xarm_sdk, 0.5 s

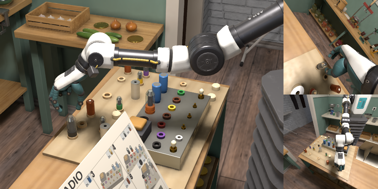R 687 -250 130, 0 0 -100, 100 7 0, 41, tips 15 19 124, 24 75 126, 6 75 125, -10 40 66, -21 39 59. Base. Camera 483 873 882, -2 -85 -53, -100 2 0
arm.set_servo_cartesian([687.4, -249.6, 129.7, -180.0, -0.2, 94.0])
arm.set_gripper_position(363)
arm.move_thumb(14.7, 19.1, 124.2)
arm.move_index(23.8, 75.0, 125.6)
arm.move_middle(6.3, 75.2, 125.2)
arm.move_ring(-9.8, 40.4, 66.1)
arm.move_little(-21.4, 39.5, 59.2)
base.move(0.0, 0.0, 0.0)

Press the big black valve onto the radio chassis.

arm.set_servo_cartesian([688.3, -251.0, 127.8, -180.3, 0.0, 93.8])
arm.set_gripper_position(362)
arm.move_thumb(14.8, 19.3, 124.3)
arm.move_index(23.7, 74.4, 125.6)
arm.move_ring(-9.8, 40.4, 66.3)
arm.move_little(-21.2, 39.4, 58.6)
